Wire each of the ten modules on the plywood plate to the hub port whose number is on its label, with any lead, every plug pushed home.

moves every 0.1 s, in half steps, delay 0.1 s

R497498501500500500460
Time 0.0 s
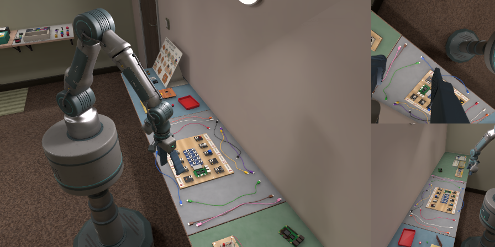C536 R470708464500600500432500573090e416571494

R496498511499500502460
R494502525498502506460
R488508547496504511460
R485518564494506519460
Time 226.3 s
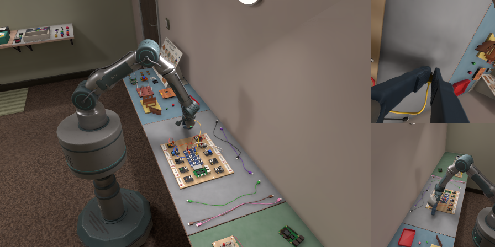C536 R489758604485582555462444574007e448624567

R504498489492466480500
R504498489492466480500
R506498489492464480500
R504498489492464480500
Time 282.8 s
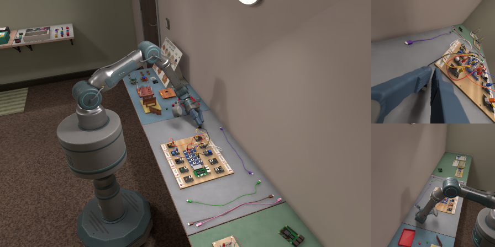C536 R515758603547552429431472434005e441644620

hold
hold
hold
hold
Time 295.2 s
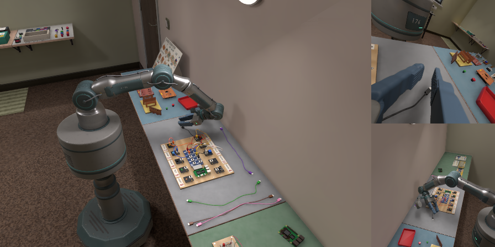C536 R482749603417544535528478594022e462660575

R521520518501540498500
R516522516501536498500
R510524514501534498500
R506522513501528498500
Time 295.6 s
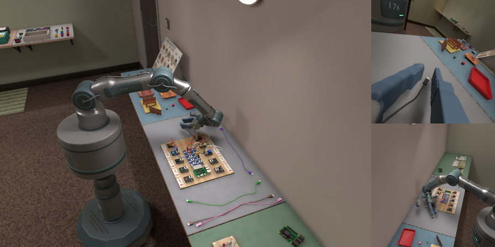C536 R486754607429544555551478583022e462661569

R502520511501522498500
R497516508501516498500
R496510505500512500500
hold
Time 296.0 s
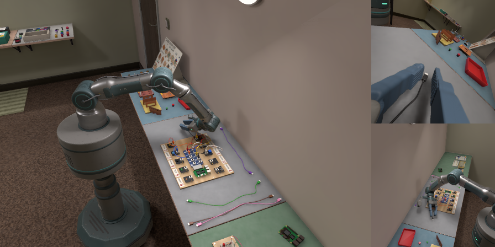C536 R487758609439544565563477574022e462660566

hold
R496498501
hold
hold
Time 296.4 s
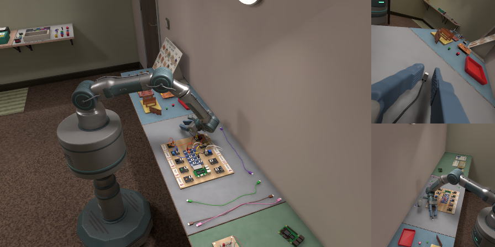C536 R487758609440544566564477573022e462660566

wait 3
R497498501
hold
hold
R492510506501512498494
R486522510501522498500
R485524508500518500500
R490514505
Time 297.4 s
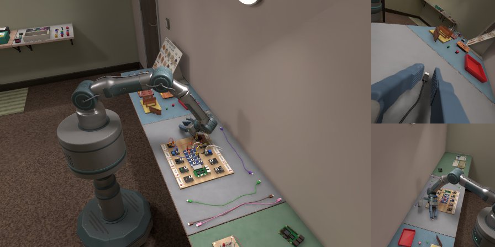C536 R486761610445544570569477569019e462658565

R495508503
R495510503
hold
R497510503501500498492
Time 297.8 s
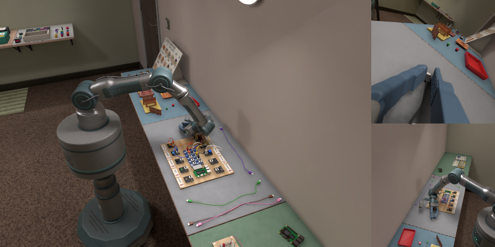C536 R485762610446544572571478567015e462659564

R497510503
hold
hold
hold
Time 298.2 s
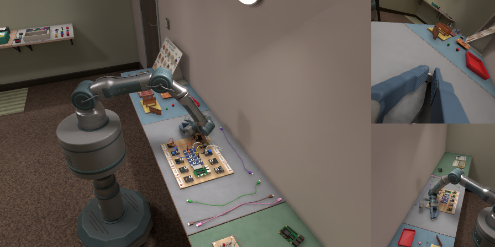C536 R485763610446544571571479567010e462659564

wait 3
R500504506
R500500506
R501494504
R503480499
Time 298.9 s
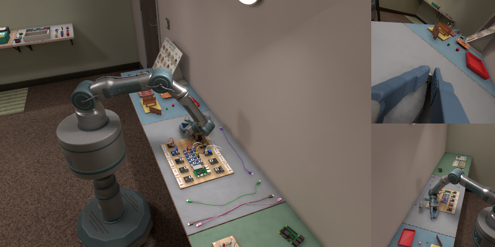C536 R485763610446545571571479567010e462659565

R504466493
R503470491
hold
hold
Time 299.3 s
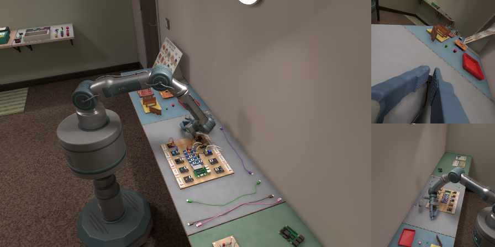C536 R486759610447545572571477567009e461656564

hold
R504480495501500498500
R509464486499498496500
R517442474499496491500
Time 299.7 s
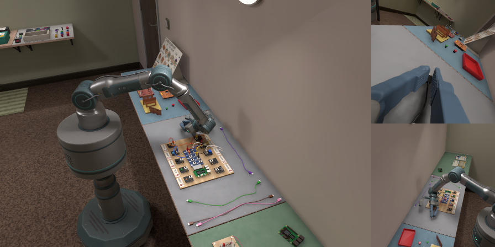C536 R486758609447544572571477567009e461655564

R520430465499494489500
R529418453498492487500
R532414441495490484500
R532416429494488479500
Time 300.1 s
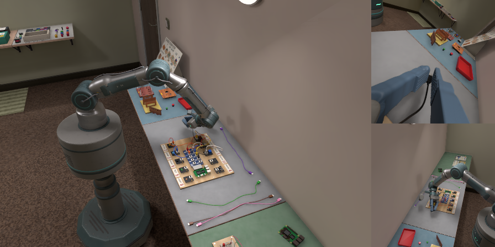C536 R491745603447549570567473569009e458646561

R531422420494486475500
R531434409495484471500
R530442405494482468500
R529456400492482468500
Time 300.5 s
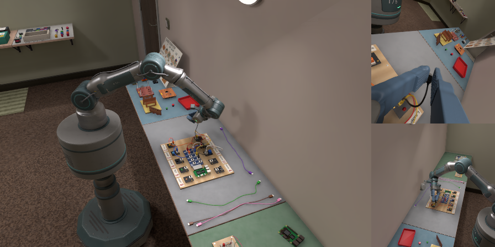C536 R498730587451560563555465576009e453636555

R527464401491480465500
R524476403491480465500
R524484405493480464500
R523492406493480466500
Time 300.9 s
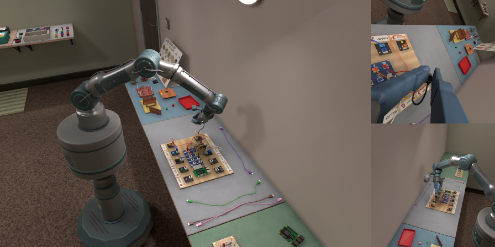C536 R504723567459574553535459584009e449629548

R524498409491482465500
R525502413491482465500
R524506417491482463500
R525508420491480463500
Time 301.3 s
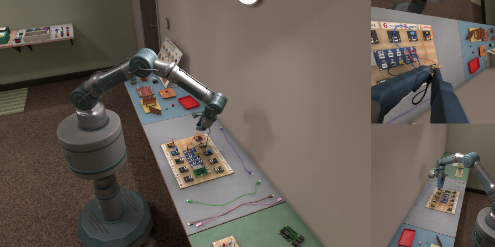C536 R510723549472585545514457589009e446626542

R524510424491480463500
R524512428491482465500
R523516432491482465500
R524520434491482463500
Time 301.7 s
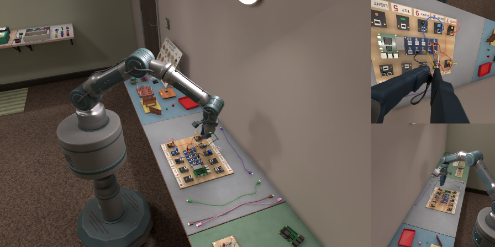C536 R515725533488592538491461592009e442624537

R525524437491482463500
R526528441491482463500
R527534446491482463500
R525542451491482463500
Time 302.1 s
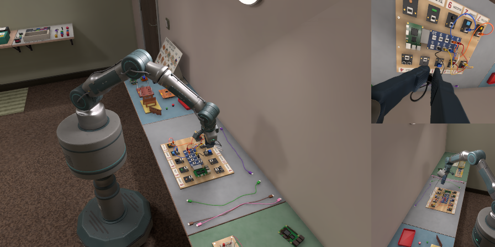C536 R521730520507594532471471591009e440623532

R524550455491482465500
R519560462492482468500
R516564472493484470500
R508562482494488475500
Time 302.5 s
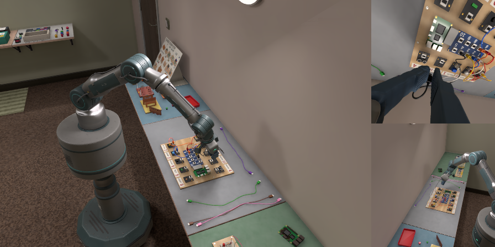C536 R527741511525592529454485587009e440627527

R506554489494492481500
R501540496496494488500
R499526497498496493500
R498510499
